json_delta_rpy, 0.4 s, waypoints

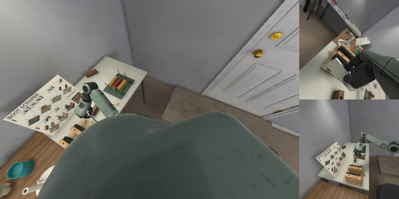R 560 220 145, 16 15 -98, -38 92 8, 0, tips 23 46 148, 35 63 150, 6 63 148, -16 61 146. Base. Camera 84 -36 890, 39 -25 -89, -55 -83 0

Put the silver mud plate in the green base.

{"arm": {"position": {"x": 17.1, "y": -78.3, "z": 12.0}, "rotation": {"roll": -2.2, "pitch": 0.5, "yaw": -17.2}, "thumb": {"thumb_x": 0.5, "thumb_y": 33.0, "thumb_z": -15.5}, "index": {"index_x": -9.0, "index_y": -21.0, "index_z": -11.0}, "middle": {"middle_x": 0.2, "middle_y": -6.3, "middle_z": -2.9}, "ring": {"ring_x": 0.9, "ring_y": -6.1, "ring_z": -2.9}}, "base": {"forward": -0.1, "left": 0.0, "turn_left": 0.0}}
